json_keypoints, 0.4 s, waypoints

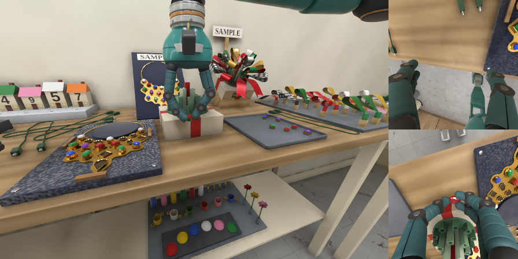R 470 -94 932, 0 0 -100, 17 99 0, 9, tips 0 -15 146, 12 11 147, -12 11 147. L 408 250 951, 0 26 -97, 2 -97 -26, 126, tips 0 75 145, 12 -74 147, -12 -74 147. Base. Head -16 23. Camera 193 -26 1011, 89 -26 -38, -28 -96 0
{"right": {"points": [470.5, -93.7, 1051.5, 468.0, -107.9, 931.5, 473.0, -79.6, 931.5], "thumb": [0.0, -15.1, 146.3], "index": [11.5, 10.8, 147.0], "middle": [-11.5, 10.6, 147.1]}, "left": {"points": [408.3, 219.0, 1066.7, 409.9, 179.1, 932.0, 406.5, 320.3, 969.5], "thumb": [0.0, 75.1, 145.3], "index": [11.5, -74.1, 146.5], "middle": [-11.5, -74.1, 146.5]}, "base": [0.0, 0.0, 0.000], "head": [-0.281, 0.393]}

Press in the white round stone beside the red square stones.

{"right": {"points": [454.9, -43.1, 1044.2, 459.0, -51.5, 924.2, 451.3, -33.1, 924.3], "thumb": [0.0, -9.6, 144.4], "index": [11.5, 7.9, 146.2], "middle": [-11.5, 7.6, 146.2]}, "left": {"points": [408.4, 218.9, 1066.6, 409.9, 179.0, 931.9, 406.6, 320.2, 969.2], "thumb": [0.0, 74.6, 145.1]}, "base": [0.1, -0.1, 0.000]}
